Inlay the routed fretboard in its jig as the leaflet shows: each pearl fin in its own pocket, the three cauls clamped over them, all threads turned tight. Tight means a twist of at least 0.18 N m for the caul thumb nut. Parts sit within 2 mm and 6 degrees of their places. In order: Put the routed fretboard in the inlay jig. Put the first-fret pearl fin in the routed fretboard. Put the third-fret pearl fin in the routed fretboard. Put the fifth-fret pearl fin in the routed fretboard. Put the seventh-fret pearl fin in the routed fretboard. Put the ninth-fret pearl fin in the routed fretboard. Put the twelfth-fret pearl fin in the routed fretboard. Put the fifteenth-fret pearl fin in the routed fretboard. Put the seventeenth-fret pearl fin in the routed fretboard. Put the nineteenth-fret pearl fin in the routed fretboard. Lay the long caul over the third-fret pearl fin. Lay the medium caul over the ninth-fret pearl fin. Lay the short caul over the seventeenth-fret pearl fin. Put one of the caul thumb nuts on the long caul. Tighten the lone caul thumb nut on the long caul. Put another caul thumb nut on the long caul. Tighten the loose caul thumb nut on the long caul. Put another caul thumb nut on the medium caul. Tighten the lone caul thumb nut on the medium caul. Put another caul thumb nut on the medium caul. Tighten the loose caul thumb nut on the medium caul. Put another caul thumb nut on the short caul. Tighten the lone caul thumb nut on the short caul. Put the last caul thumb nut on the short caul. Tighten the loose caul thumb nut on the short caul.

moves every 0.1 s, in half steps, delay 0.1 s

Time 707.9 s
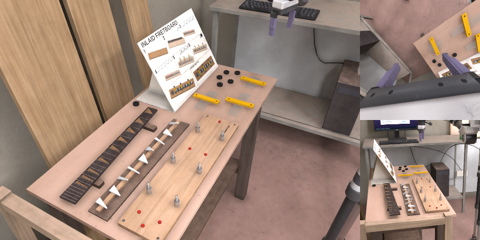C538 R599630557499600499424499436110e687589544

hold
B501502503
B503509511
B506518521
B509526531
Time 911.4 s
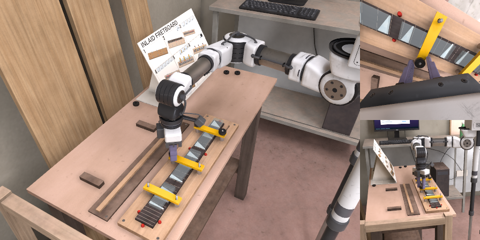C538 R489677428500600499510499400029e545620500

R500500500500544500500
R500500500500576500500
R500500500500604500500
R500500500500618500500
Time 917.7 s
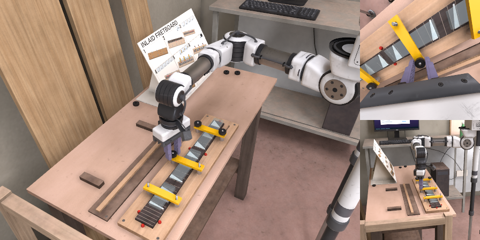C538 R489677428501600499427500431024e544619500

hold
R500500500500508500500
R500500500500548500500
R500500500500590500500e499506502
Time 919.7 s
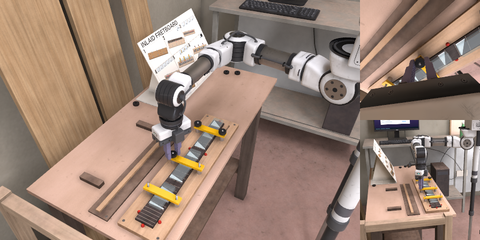C538 R489677428501600499588500548024e545619500

R500500500500616500500
R500500500500608500500e500500500
R500500500500568500500
hold
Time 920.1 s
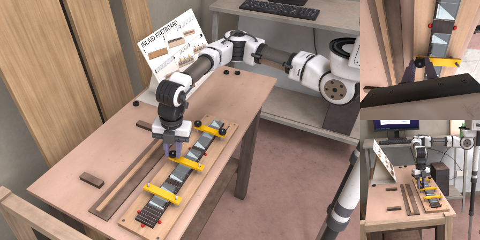C538 R489677428500600499596500472024e545618500

hold
R500500500501502498500
hold
R500500500500502500500
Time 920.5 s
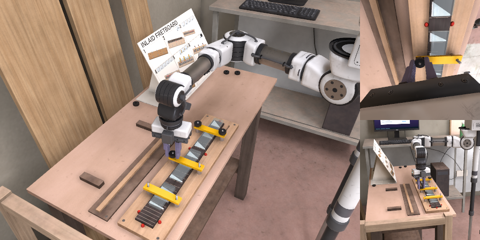C538 R489677428501600499595499468023e544619500

hold
R502500501500502500516
hold
hold
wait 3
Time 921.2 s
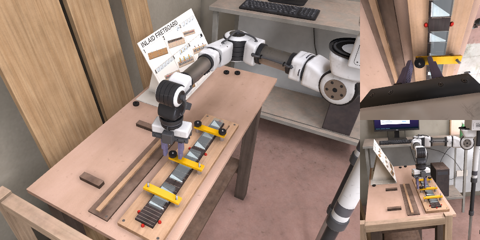C538 R489677428500600499595499468039e545618500

hold
hold
R502484505500494500500
R506468518500486500500
R521464550500470500500
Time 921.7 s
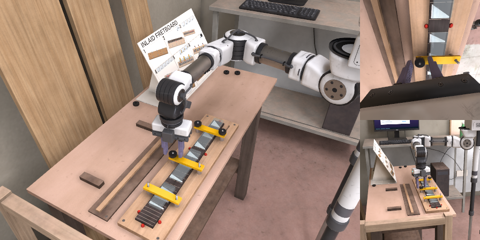C538 R490675429500600499596499470039e545618500

R536472582500456500500
R546484603500450500500e582504568
R549494611500448500500
R550500614500446500500
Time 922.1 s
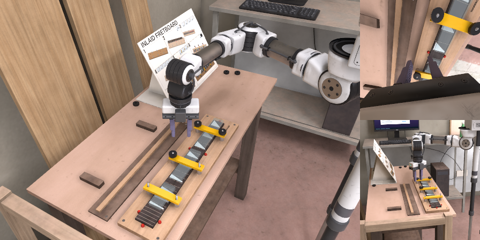C538 R497670447500600499600500502039e557616512

R550500614501446498500
R550500614501448498500
R550500614501448498500
R550500616500448500500
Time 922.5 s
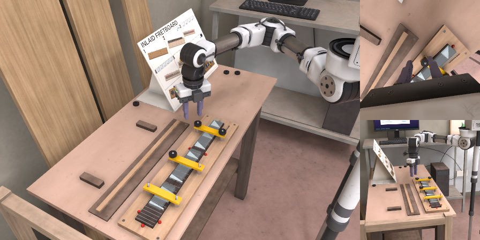C538 R508670473500600499591500541039e579617524

R549500613500448500500e599514523
R549500613500446500500e591516516
R549500613503446499500
R550500616503448499500
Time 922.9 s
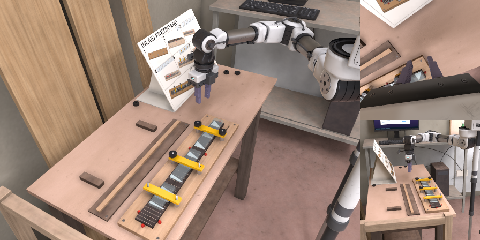C538 R518670498500600499569501573039e600620530

R550500616500448500500
R550500616500446500500
R549500613500446500500
R549500613502446501500
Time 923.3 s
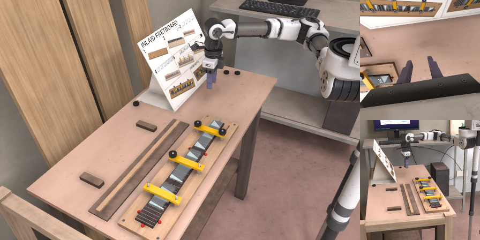C538 R528670523500600499535501594039e617620530

R549500613502448501500e539504494
R550500616503448499500e530504495
R550500616501446498500
R549504613500446500500
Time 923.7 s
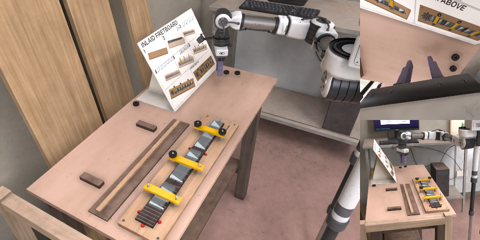C538 R539670548500600499497501600039e626620529

R548514610502446501500
R543536600502446501500
R535554584502450501500
R518554551502460501500
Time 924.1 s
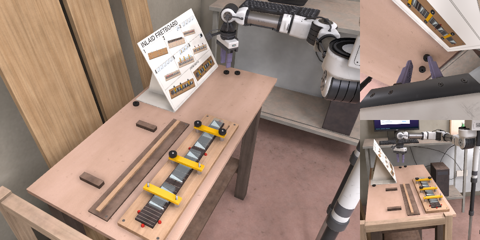C538 R548675571499600499459501591039e629621529

R505544519501472498500
R499524502501486498500
hold
hold
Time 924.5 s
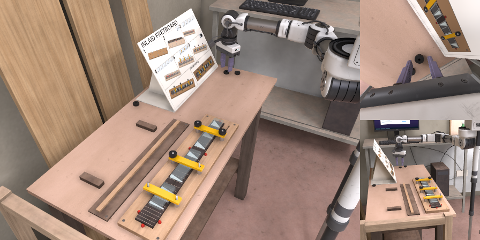C538 R550683575500600499444500583039e627625529

R500500500
hold
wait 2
R501512498
R503522499
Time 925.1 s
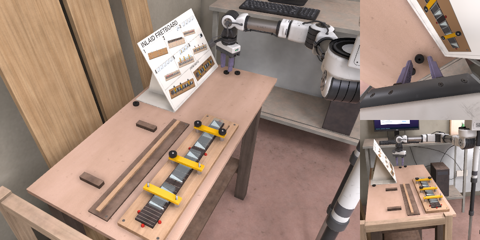C538 R550683575500600500444500583039e628625529

R503526499
R502524501
R500514500
hold
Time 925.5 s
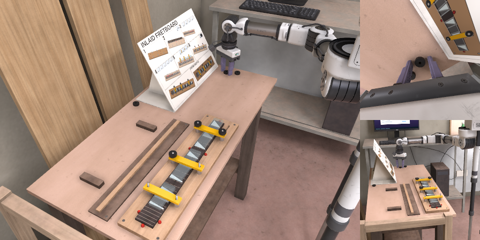C538 R550688575500600499444500583039e628627529

hold
R500500500
R500500500500500500461
hold
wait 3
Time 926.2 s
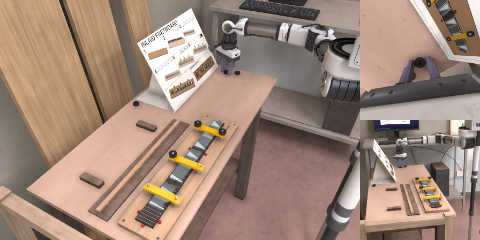C538 R550689575500600500444500583025e628628529

hold
R500498500500498500500
R500482500500490500500
R499462493500480500500
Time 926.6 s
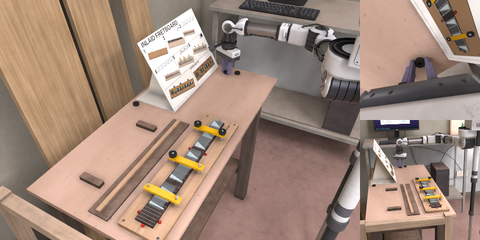C538 R550688575500600499443500582024e628627529

R491438468500458500500
R482426439500436500500
R476438410500426500500e519476497
R470458388498426499500e514488497
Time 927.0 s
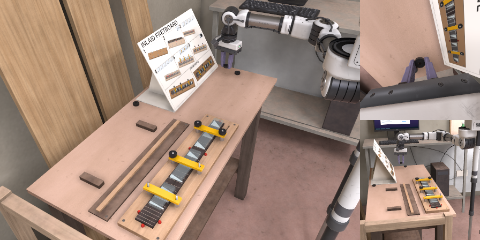C538 R548675566499600500417499556024e630621529

R468476379498426499500e504496500
R466488378498426499500
R467498376498426499500
R465500375498426499500
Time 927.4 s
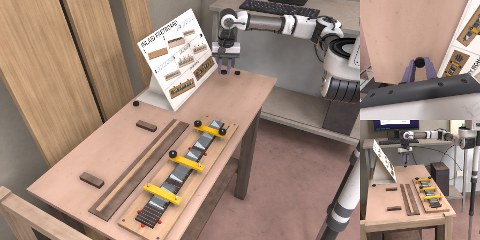C538 R541670540500600500400500504024e631619528

R466502373498426499500
R465502375498426499500
R465500375498426499500
R465500375500426500500e435506510
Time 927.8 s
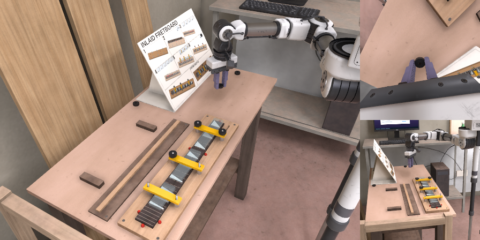C538 R534670513500600500414500450024e625619530

R467500376500426500500e426506506
R466502378498426499500e417504503
R466500378498426499500e406500498
R466500378498426499500e398502490
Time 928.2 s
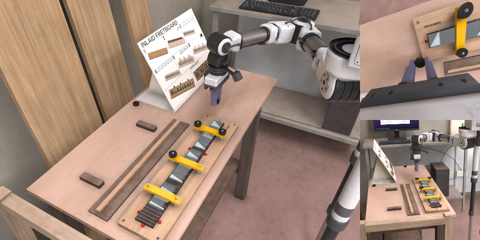C538 R527670486500600500454500411024e608620530

R466500378499426502500
R464500377499426502500
R464500377500426500500
R466500378498428499500
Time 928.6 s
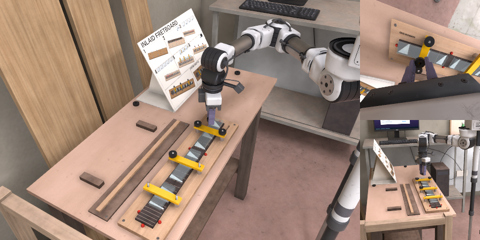C538 R520670459500600500509500400024e585619526

R466500378498428499500
R466500378500426500500
R466500382500426500500
R469502392497430501500e411504427
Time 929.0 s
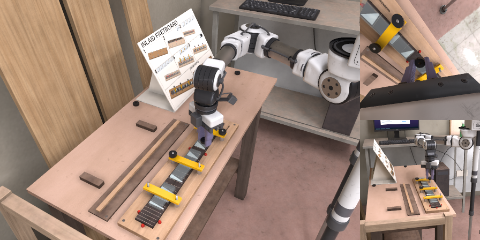C538 R514670432501600500560500420024e559618513

R478506422497446501500e439512444
R487508453499464502500
R494506478499480502500
R499504491500492500500
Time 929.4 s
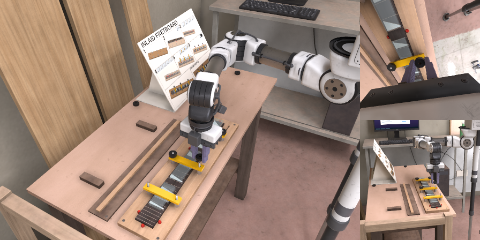C538 R510671417500600500585500447024e545619501

R498500499500498500500
hold
hold
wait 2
R500510500
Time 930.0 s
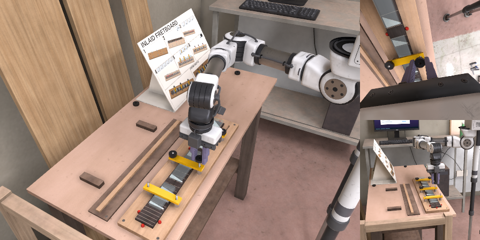C538 R510671416500600500586500448024e544619500

R501518498
R498524499
R498524499500508500500
R500516500500550500500
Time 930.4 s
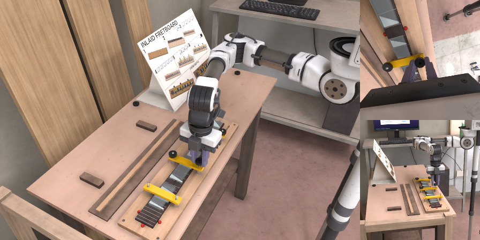C538 R509675416500600500586500448024e544621500

R500506500499594502500
R500504500499614502500
R500502500498620499500e503510503
R500502500498620499500
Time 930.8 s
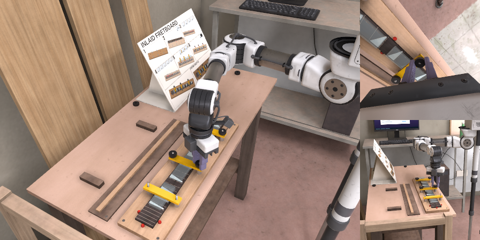C538 R509676416500600500544500410024e545621500

R500502500498620499500
R500502500500620500500
R500502500500620500500
R500502500498620499500e499508497
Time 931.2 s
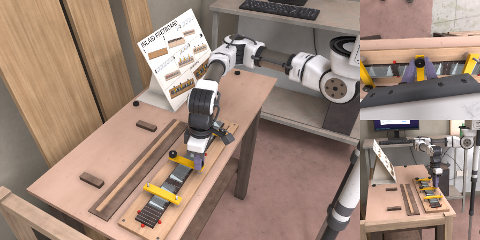C538 R510676416500600500457500410024e545622500

R500502500498620499500
R498502499500620500500
R498502499500620500500e500504500
R498502499499620502500
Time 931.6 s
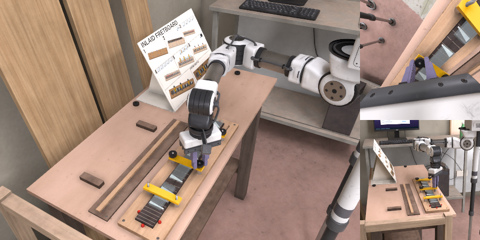C538 R510676416500600500403500477023e544622500

R498502499499620502500
R498502499500620500500
R498502499500620500500e500510500
R498502499499620502500
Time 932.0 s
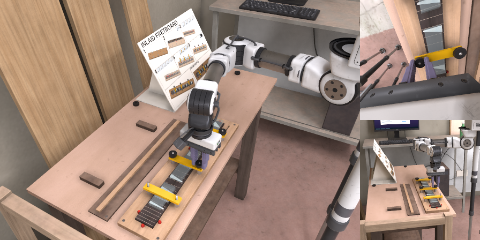C538 R510677416500600500421501562023e544623500

R498502499499620502500
R498502499499620502500
R498502499499620502500
R498502499499620502500
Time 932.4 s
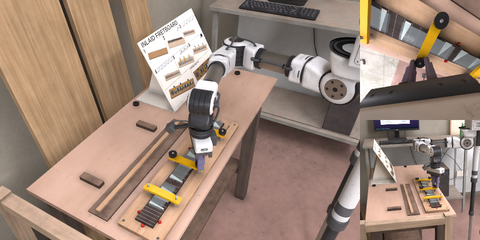C538 R510677416500600500499500600023e545624500

R498502499499620502500e499508497
R498502499498620499500
R498502499497620501500
R498502499499620502500
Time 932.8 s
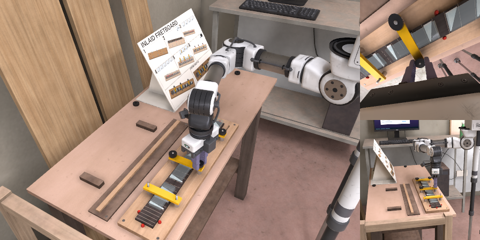C538 R510677416500600500577500563023e544625500

R498502499500610500500
R498502499500570500500
hold
hold
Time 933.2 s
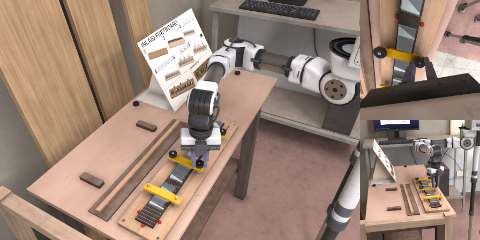C538 R510677416500600500600500495023e544625500

R498500499499500502500
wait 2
R498502499500496500510
R498502499500488500509
R498502499499474502500e503508503
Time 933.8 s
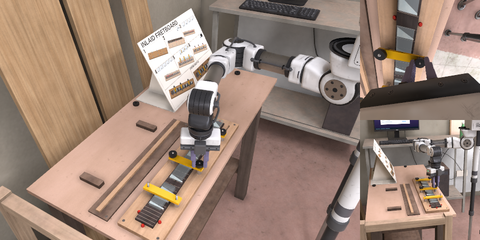C538 R510677416500600500600500493023e544625500

R498500499499454502500
R500500500500422500500
R502500501500396500500
R500500500500384500500
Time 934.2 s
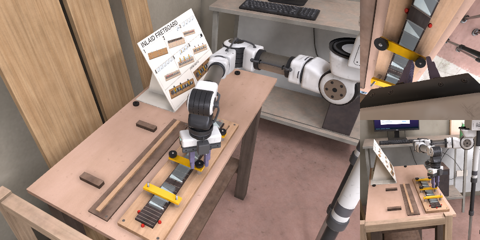C538 R509677416500600499596500528032e545625500

R500500500500380500500e500500500
R500500500502378501500
R500500500502380501500
R500498500500380500500
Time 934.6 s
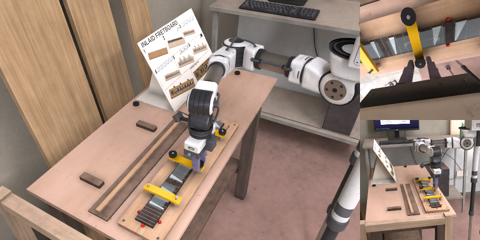C538 R509677416500600499539501592032e545624500

R500500500500380500500e503502503
R499500502500380500500
R500500500500380500500
R500500500500380500500e501500503
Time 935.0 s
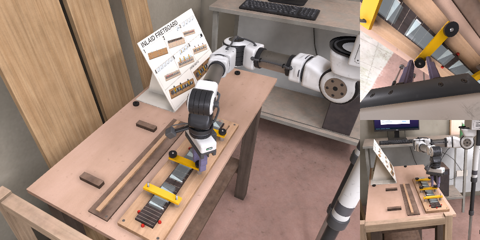C538 R509677416500600499452501588032e545623500

R500500500500380500500
R500500500500380500500
R500498500502380501500e501498503
R500500500502380501500
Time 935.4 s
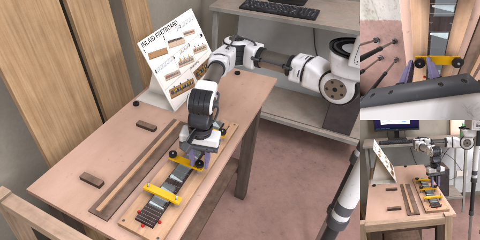C538 R509677416500600499402500517032e545623500

R500500500500380500500
R500500500500380500500e500502500
R500500500500380500500
R500500500500378500500
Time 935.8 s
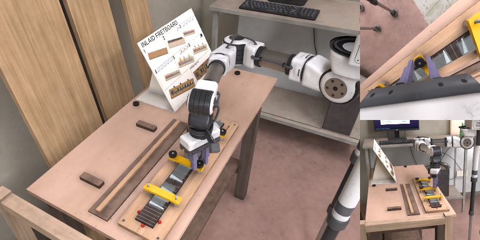C538 R509677416500600499425499434032e545623500

R500498500500380500500
R500500500500380500500e499502497
R500500500500380500500
R500500500500380500500
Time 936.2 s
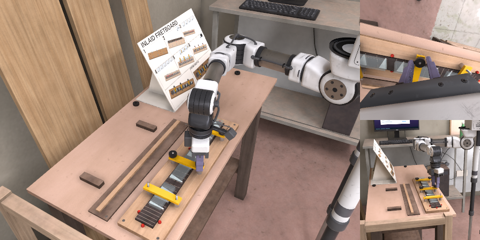C538 R509676416500600499505499400032e545622500

R500500500502388501500
R500500500502430501500
R500500500500474500500
hold
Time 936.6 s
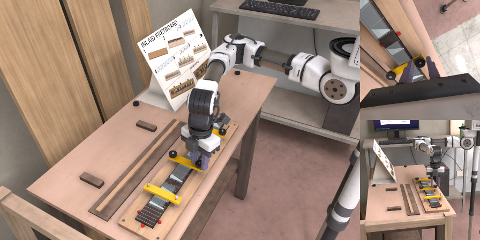C538 R509676416500600499572500430032e545621500

hold
R500500500500504500482
R500500500500510500500
R500500500500526500500
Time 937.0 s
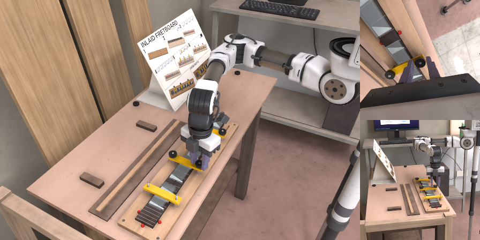C538 R509676416500600499573499431032e545621500

R500500500500544500500e500508500
R500500500500576500500
R500500500500604500500
R500500500500618500500
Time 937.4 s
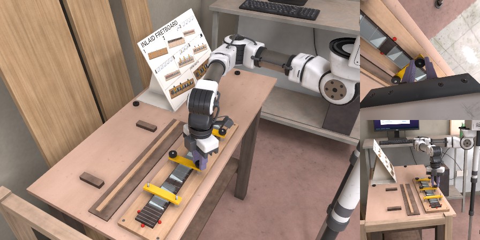C538 R510676416500600499545499410024e545622500

R500500500500620500500e501504503
R500500500500620500500
R500500500498620499500
R500500500498620499500
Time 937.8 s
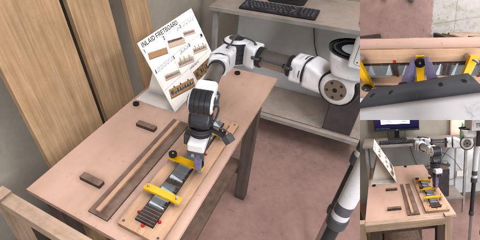C538 R510676416500600500459500409024e545622500

R498500499500620500500e501506503
R498500499500620500500
R498500499500622500500
R498500499500622500500
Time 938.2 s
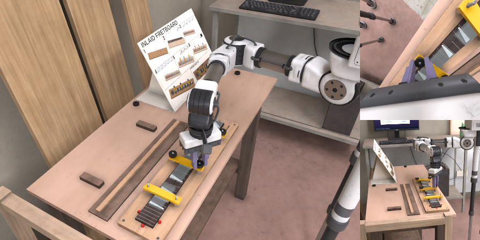C538 R510677416500600499403500475023e545623500

R498500499499620502500e499506497
R498500499499620502500
R498500499500620500500
R498500499500620500500
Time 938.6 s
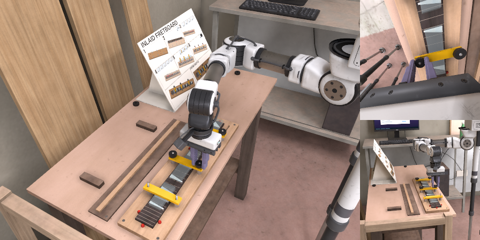C538 R510677416500600499420501561023e545623500

R498500499500620500500e500506500
R498500499499620502500
R498500499499620502500
R498500499500620500500
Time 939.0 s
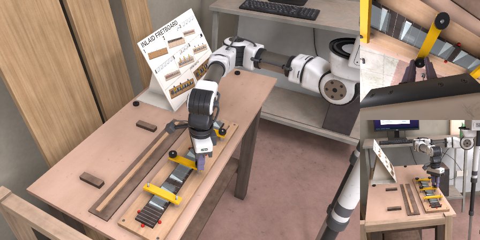C538 R510677416500600499498501600023e545624500

R498500499500622500500e501508503
R498500499500622500500
R498500499500620500500
R498500499499620502500
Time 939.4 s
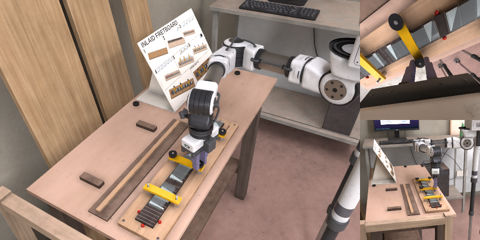C538 R510677416500600500577500564023e545625500

R498500499499612502500e500506500
R498500499499570502500
R498500499499526502500
hold
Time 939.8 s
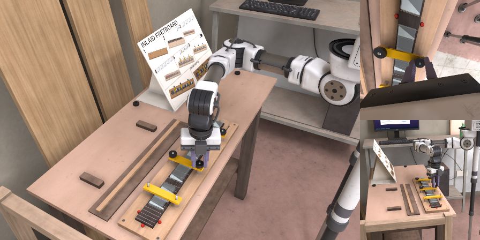C538 R510677416500600500600500495023e544625500

hold
R498500499500496500510
R498500499500488500509
R498500499499474502500
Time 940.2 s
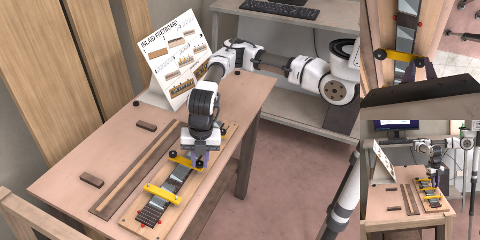C538 R510677416500600500600500493023e544625500

R498500499499454502500
R500500500500422500500
R502500501500394500500
R500500500500382500500e503502503
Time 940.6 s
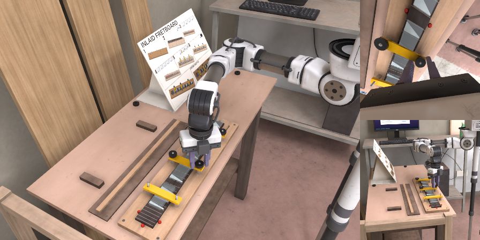C538 R509677416500600499596500528032e544625500

R500500500500380500500
R500502500500380500500
R500502500502380501500
R500500500502380501500e498498499
